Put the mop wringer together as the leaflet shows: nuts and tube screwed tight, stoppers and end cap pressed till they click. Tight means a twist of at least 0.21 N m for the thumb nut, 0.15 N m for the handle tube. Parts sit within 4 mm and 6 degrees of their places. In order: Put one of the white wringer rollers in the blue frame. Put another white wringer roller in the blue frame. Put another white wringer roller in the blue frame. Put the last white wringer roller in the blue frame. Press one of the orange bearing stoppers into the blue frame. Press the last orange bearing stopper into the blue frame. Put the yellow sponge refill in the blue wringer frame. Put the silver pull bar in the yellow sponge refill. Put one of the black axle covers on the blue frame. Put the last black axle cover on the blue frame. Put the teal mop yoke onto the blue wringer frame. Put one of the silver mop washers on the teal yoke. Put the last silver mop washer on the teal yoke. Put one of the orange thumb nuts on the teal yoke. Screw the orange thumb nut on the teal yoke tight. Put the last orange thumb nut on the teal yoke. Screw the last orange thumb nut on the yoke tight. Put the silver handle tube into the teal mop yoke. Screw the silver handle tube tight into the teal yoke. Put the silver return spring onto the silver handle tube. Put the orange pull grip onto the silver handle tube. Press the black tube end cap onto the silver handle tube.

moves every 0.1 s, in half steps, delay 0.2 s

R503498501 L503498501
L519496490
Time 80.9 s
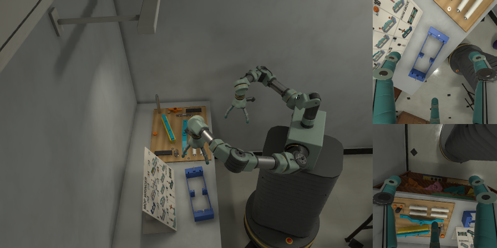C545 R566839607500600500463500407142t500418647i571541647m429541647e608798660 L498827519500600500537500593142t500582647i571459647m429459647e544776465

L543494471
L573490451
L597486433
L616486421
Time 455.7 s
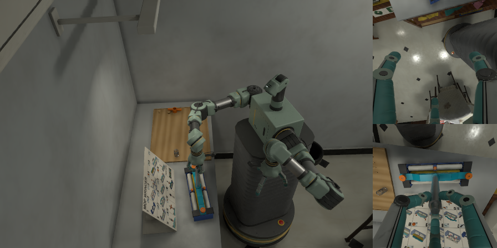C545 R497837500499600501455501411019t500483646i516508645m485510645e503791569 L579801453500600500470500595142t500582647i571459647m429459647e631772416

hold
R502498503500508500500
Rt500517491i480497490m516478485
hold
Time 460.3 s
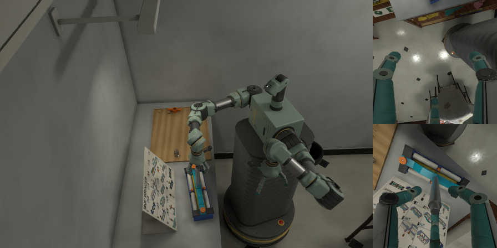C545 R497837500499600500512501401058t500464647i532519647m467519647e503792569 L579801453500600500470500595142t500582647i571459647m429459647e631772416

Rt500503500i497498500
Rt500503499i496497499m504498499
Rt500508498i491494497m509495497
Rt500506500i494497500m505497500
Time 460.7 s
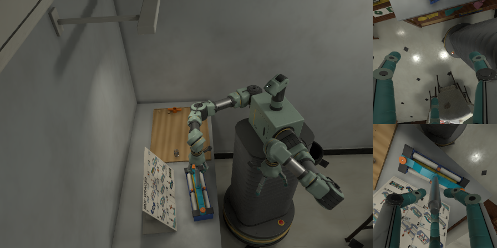C545 R497837500499600501512501401042t500471647i525514647m475515646e503792569 L579801453500600500470500595142t500582647i571459647m429459647e631772416

Rt500510501i492496501m508495501
Rt500501500i497499500m502499500
Rt500508496i489493494m511493495
Rt500502499i498498499m502499499
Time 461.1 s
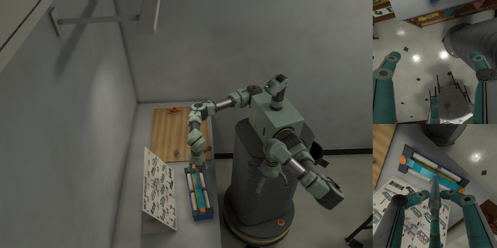C545 R497837500499600500512501401023t500481647i516510647m482510646e503792569 L579801453500600500470500595142t500582647i571459647m429459647e631772416

Rt500507498i492495497m508495497
Rt500512496i485492493m514492493
Rt500514494i483491490m517490491
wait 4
R502496503500512500500
R502496503500522500500
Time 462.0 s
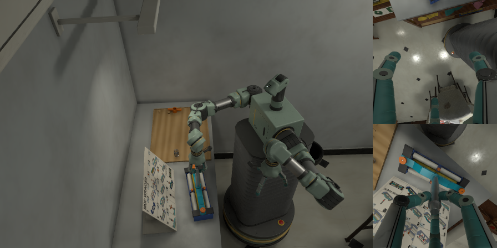C545 R497838500499600501512501401019t500483646i515508646m484509645e503792569 L579801453500600500470500595142t500582647i571459647m429459647e631772416

R502496503500532500500
R502496503500534500500
R502496503500534500500i482493490
R502496503498530501500
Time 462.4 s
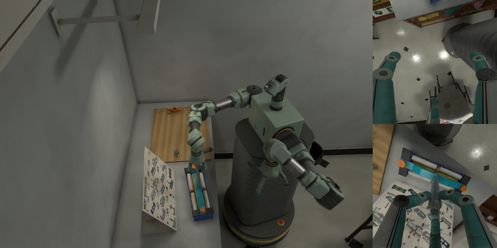C545 R497838500499600501497501400019t500483646i516507646m486511645e503793568 L579801453500600500470500595142t500582647i571459647m429459647e631772416

R502496503498522501500i480495491m512487492
hold
hold
Ri479496490m511485491
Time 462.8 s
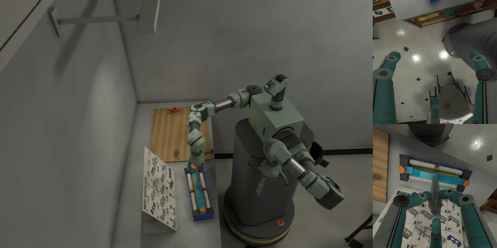C545 R497837500499600501483500401019t500483646i517506646m487512645e503794568 L579801453500600500470500595142t500582647i571459647m429459647e631772416

hold
Ri479498490m511484491
R502498503500506500500
R502498503500514500500
R502496503500522500500
R502496503500526500500i479499490m511482491
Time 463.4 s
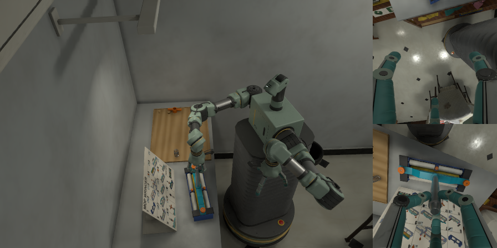C545 R497838500499600501481500402019t500483646i516506646m486512645e503794568 L579801453500600500470500595142t500582647i571459647m429459647e631772416

R502496503499522498500
Ri478501490m510481491
R501496504500508500500
hold
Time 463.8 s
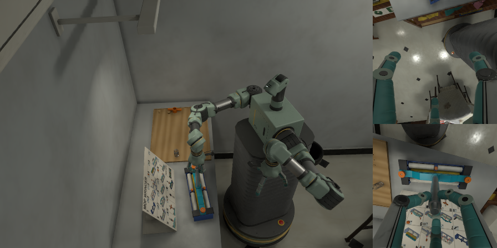C545 R497838500500600501469501405019t500483645i516506645m486512646e503794568 L579801453500600500470500595142t500582647i571459647m429459647e631772416

Rt501512494i478502490m509480490
hold
Rt501509496i484498493m510487493
Rt500503499i494500498m503495498
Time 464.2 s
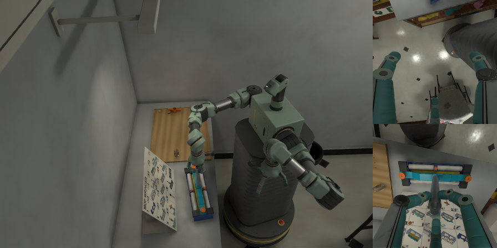C545 R497837500499600501468501405020t500482646i517506646m486513646e503794568 L579801453500600500470500595142t500582647i571459647m429459647e631772416

Rt500499500i501500500m500501500
R502498503t500498500i501502500m498501500
Rt500497500i502502500m497501500
Rt500496500i502503500m496501500
R501498502t500491500i508507500m491502500
Rt500492501m492501501
Rt500494501i505505501
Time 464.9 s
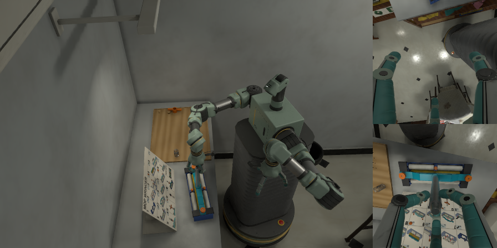C545 R497837500499600501467501406026t500479646i519508646m483514646e503794568 L579801453500600500470500595142t500582647i571459647m429459647e631772416

Rm497500501
Rt500498500
R502494503i500501500
R502488503
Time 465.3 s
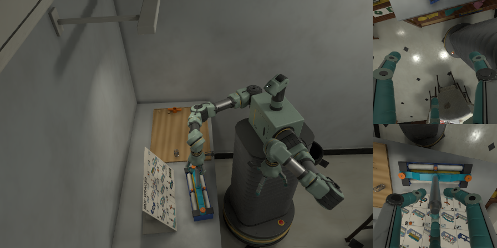C545 R497838500499600501467501406042t500471647i526514647m475515647e503794568 L579801453500600500470500595142t500582647i571459647m429459647e631772416

R502478503
R502464503498500501500
R502440506494496502500
R497422514489494502500
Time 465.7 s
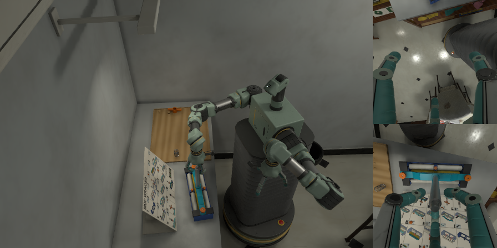C545 R497836500499600501467501406043t500470647i526515647m475515647e503793568 L579801453500600500470500595142t500582647i571459647m429459647e631772416

R486420540488490503500
R473436571486488504500t500499500i501501500m498500500
R460480599482486505500e461524615
R453526613479484504500t500497500i502501500m497501500e460566635
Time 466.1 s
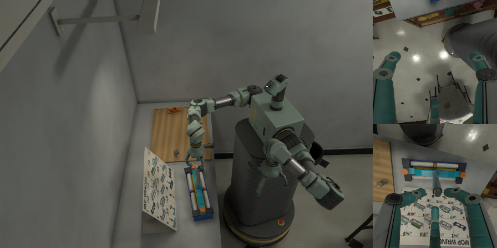C545 R495824503498600495471495404044t500470647i526515647m475515647e502787571 L579801452500600500470500595142t500582647i571459647m429459647e631772416

R449562618478482503500t500498500i502501500e467596642 Le497502499
R449574618478482503500t500497500i503502500m497502500
R450578617476482504500i502501500
R453580617476480504500t500497500i503501500m498501500
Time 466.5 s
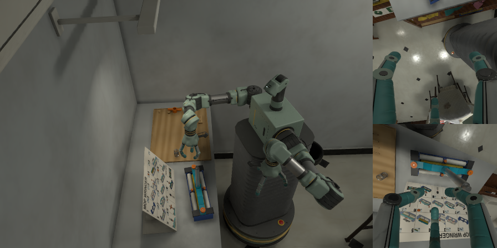C545 R486830523496598481482481404050t500467647i528516647m472516647e495799599 L579801453500600500470500595142t500582647i571459647m429459647e630772416

R451580619476480504500i502501500
R451580619475480502500m499501500
R449580618475482502500
R449580618476482499500
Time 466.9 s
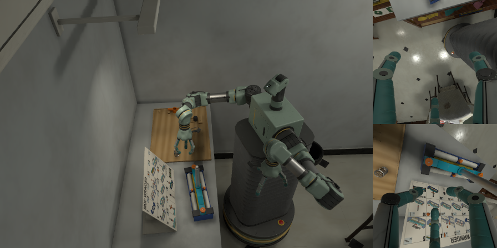C545 R478842540497595469492468405055t500464647i531517647m470517647e496811618 L579801453500600500470500595142t500582647i571459647m429459647e631772416

R449580618477482501500
R450580617478482500500
R451582614478484500500
R454584608480486499500
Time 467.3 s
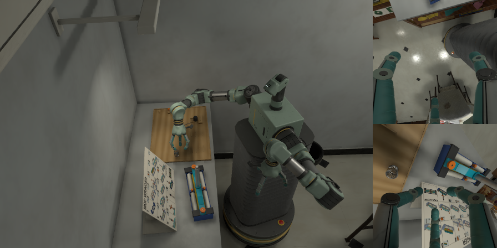C545 R469858561502589454503454411056t500464647i531518647m469518647e507826643 L579801453500600500470500595142t500582647i571459647m429459647e631772416

R460586591483488499500
R468584571486490500500
R480578547490492499500
R492568527
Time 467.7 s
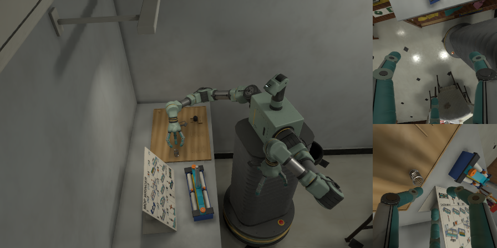C545 R462870576506584446509445417056t500464647i531518647m469518647e513830650 L579801453500600500470500595142t500582647i571459647m429459647e631772416

R498544511
R501522504
hold
hold
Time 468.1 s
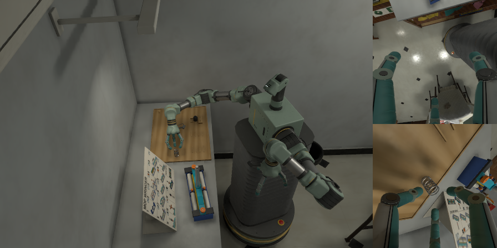C545 R460881580508582443511442419056t500464647i531518647m469518647e515834651 L579801453500600500470500595142t500582647i571459647m429459647e631772416

hold
hold
hold
hold
R502496499
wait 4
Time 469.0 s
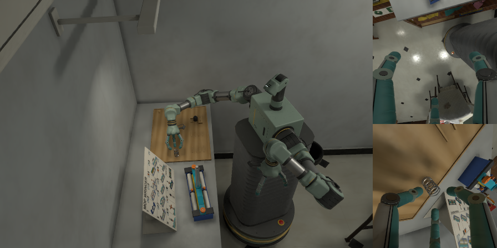C545 R460881580508582443511443419056t500464647i531518647m469518647e515835651 L579801453500600500470500595142t500582647i571459647m429459647e631772416

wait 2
R505520497
R508542494
R508554494498500501500
R505548497
R503532498
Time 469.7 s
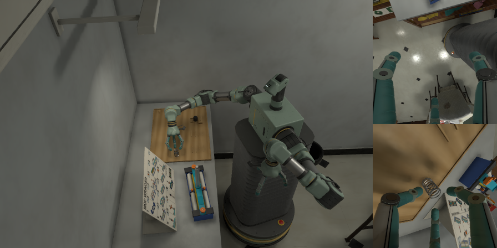C545 R460886580508582443511443419056t500464647i531518647m469518647e516837650 L579801453500600500470500595142t500582647i571459647m429459647e631772416

hold
hold
Rt500504500i496498500m504497500
Rt500512500i489494500m511493500
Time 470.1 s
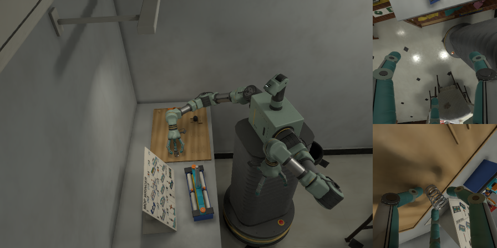C545 R461891579508581443512442419056t500464647i531518647m469518647e517839649 L579801453500600500470500595142t500582647i571459647m429459647e631772416

Rt500512500i489494500
Rt500503500i496498499m504498499
Rt500505498i492496497m508496497
Rt500505498i491495496m509495496
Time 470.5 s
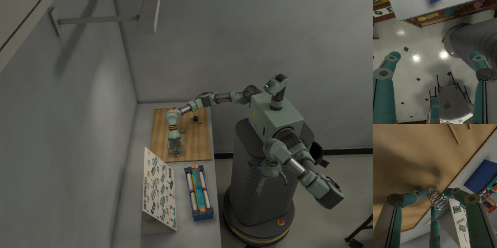C545 R461891579508582443512442419037t500474647i523513647m477513647e517839649 L579801453500600500470500595142t500582647i571459647m429459647e631772416

Rt500506498
hold
Rm509497497
Ri491497497
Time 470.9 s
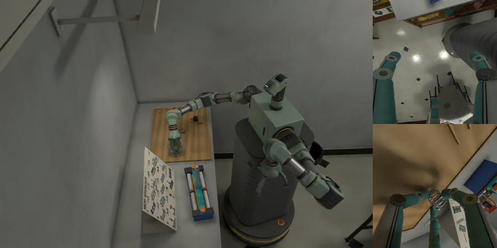C545 R461891579508582443512442419031t500478645i522511646m478511646e517839649 L579801453500600500470500595142t500582647i571459647m429459647e631772416

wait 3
R501492502
R501486502m509498497
R501478502
R503470501
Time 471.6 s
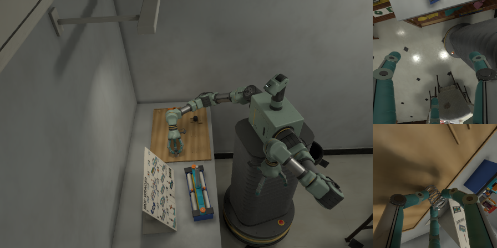C545 R461891579508582443511442419030t500478645i522511646m478510646e517839649 L579801453500600500470500595142t500582647i571459647m429459647e631772416

R503460501
R503452501i491498497
R503448501
R503450501
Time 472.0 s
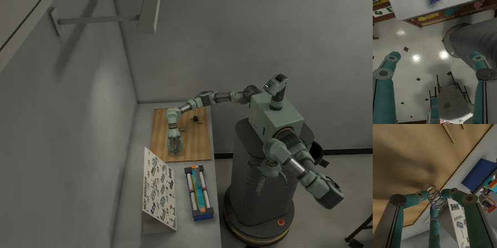C545 R461887579508582443511442419030t500479645i522511646m479510646e517838650 L579801453500600500470500595142t500582647i571459647m429459647e631772416

R501464502
hold
hold
hold
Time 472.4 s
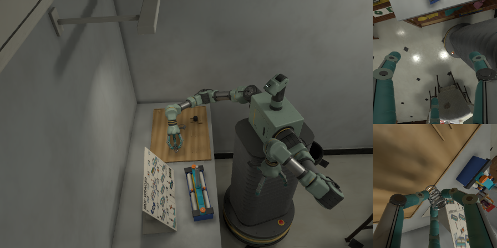C545 R461879579507582443512442419030t500479645i522511646m479510646e516834651 L579801453500600500470500595142t500582647i571459647m429459647e631772416

Rm510499497
hold
R506484491500498500500
R516460473500494500500i490499497
R523430451500490500500e477484477
R531406434500486500500t500501500
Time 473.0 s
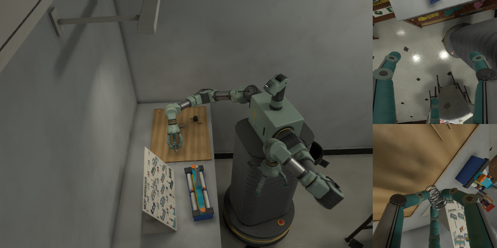C545 R461878579508582443512442419030t500479645i522511646m479511646e515834651 L579801453500600500470500595142t500582647i571459647m429459647e631772416

R536392424500482500500
R538384417500480500500
R541384413500480500500
R541386410500478500500
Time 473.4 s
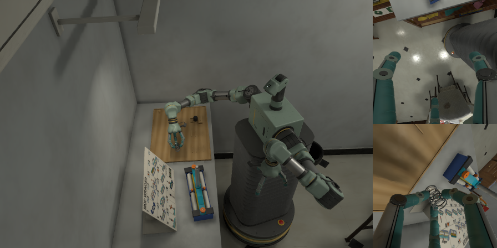C545 R466863567513582444519442421030t500479645i522511646m479511646e509828645 L579801453500600500470500595142t500582647i571459647m429459647e631772416

R543388409500476500500
R543392406500476500500
R546396402500476500500
R548400399500476500500
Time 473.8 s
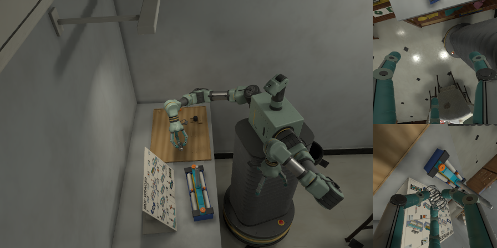C545 R473844552520582446529442423030t500479645i522511646m479511646e501818634 L579801453500600500470500595142t500582647i571459647m429459647e631772416

R550406395500476500500
R550412390500478500500
R553420388499478498500
R554428385499480498500
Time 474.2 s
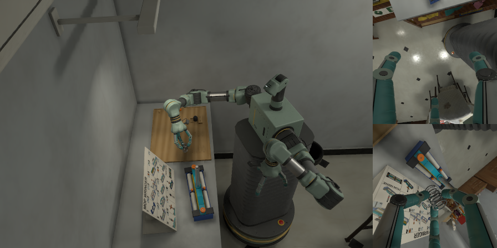C545 R481827534527582450539443428030t500479645i522511646m479511646e496808617 L579801453500600500470500595142t500582647i571459647m429459647e631772416

R553440388498482501500
R550450395498484501500
R544468411498488501500m510499497e509472405
R536488431e511492423
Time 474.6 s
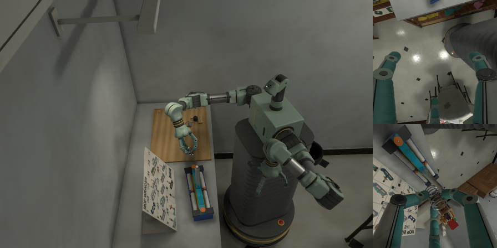C545 R488817517533582453546442432030t500479645i522511646m479511646e495800602 L579801453500600500470500595142t500582647i571459647m429459647e631772416

R525502455
R513504477
hold
hold
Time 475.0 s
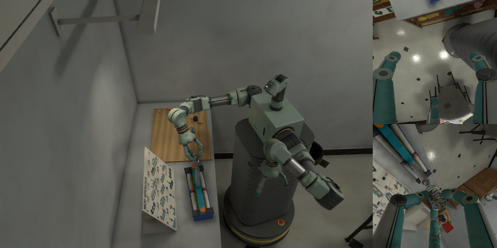C545 R495814503535582454550443435030t500479645i522511646m479511646e496798588 L579801452500600500470500595142t500582647i571459647m429459647e631772416

hold
hold
hold
R502498503500498500500
Rt500500499
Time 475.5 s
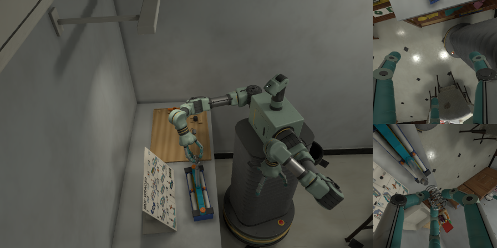C545 R495814502535582454550442435030t500479645i522511646m479511646e496798588 L579801453500600500470500595142t500582647i571459647m429459647e631772416

hold
hold
Rm511499496
Rt500502500i492496497m508497497
hold
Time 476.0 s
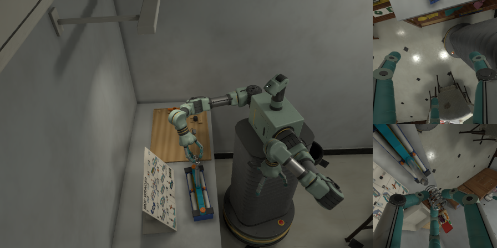C545 R495815502535582455550442436030t500479644i522511646m479511646e496798588 L579801453500600500470500595142t500582647i571459647m429459647e631772416

hold
Ri491498497
hold
R502498506
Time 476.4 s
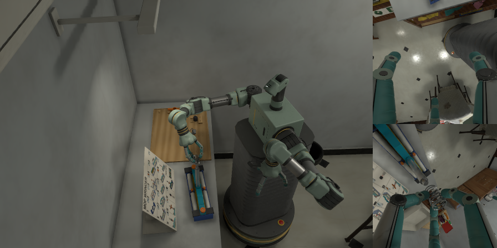C545 R495814502535582455550442436030t500479645i522510646m479510646e496798588 L579801453500600500470500595142t500582647i571459647m429459647e631772416

hold
hold
Rm509499497
hold
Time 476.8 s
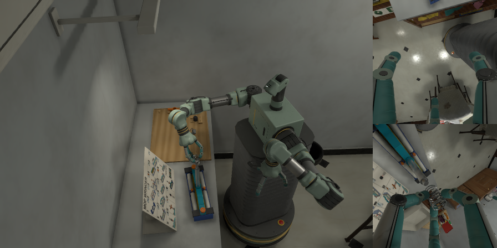C545 R495815502535582455550442436030t500479645i522511646m479510646e496798588 L579801453500600500470500595142t500582647i571459647m429459647e631772416

hold
Ri491499497
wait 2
R503516501
R503534498
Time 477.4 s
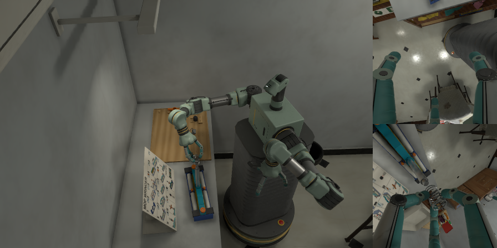C545 R495815502535582455550442436030t500479645i522511646m479510646e496798588 L579801453500600500470500595142t500582647i571459647m429459647e631772416

R503544498
R502540499
R501534502t500502499
R502528503
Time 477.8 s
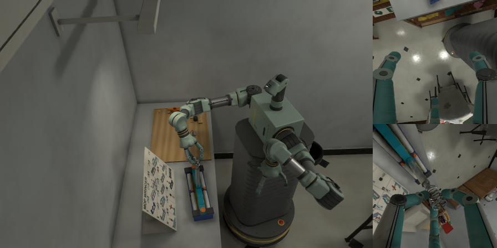C545 R495820502535582455551442436030t500479645i521511646m479510646e496803588 L579801453500600500470500595142t500582647i571459647m429459647e631772416

R502524503
R502522503m509499497
R502522503
R502522503
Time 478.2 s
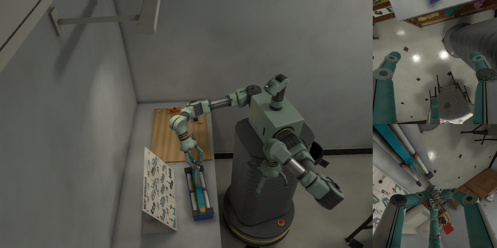C545 R495825502535582455550442436030t500480645i521511646m479510646e497806589 L579801453500600500470500595142t500582647i571459647m429459647e631772416

R502516503
hold
hold
hold
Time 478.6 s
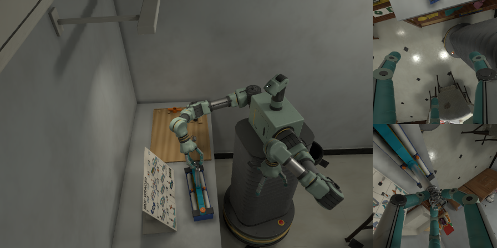C545 R495829502535582455550442436030t500480645i521511646m479510646e497808589 L579801453500600500470500595142t500582647i571459647m429459647e631772416

R502518503
R501540502
R501566502
R499578503i491498497m509499497
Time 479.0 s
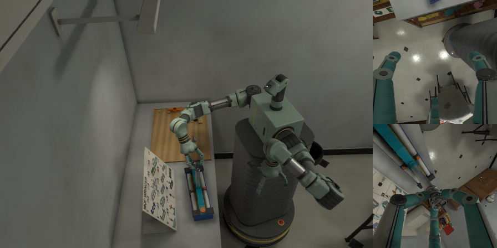C545 R495832501535582455551442436030t500480644i522512646m479511646e497810590 L579801453500600500470500595142t500582647i571459647m429459647e631772416

R501586504
R501590504
R502590506m510498497
R501586504
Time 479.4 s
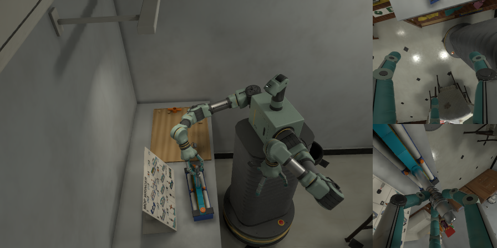C545 R495846501536582455550442436030t500481644i522512646m479512646e499819591 L579801453500600500470500595142t500582647i571459647m429459647e631772416

R501578504i490497496
R501568504e515544497
R501554504
R501540504t500500501i490498497m509497497
